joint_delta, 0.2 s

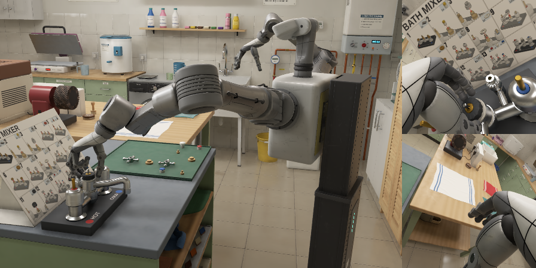R joints 27 98 16 111 -84 93 -150, 445 -400 1238, 0 0 -100, 100 0 0, 104, tips 9 -10 133, 25 112 135, 7 113 135, -11 113 131. L joints 82 109 -102 123 54 -49 79, 530 567 997, -1 -1 -100, -88 -48 1, 42, tips 14 -22 134, 26 -79 135, 7 -80 135, -11 -43 71. Torso joints 698. Base. Camera -352 1360 1464, 49 -82 -28, -85 -52 2

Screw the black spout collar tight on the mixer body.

R499499501500499500500500 L574440440508497297775501t500500500i500500500m500500500r500500500 B500500500
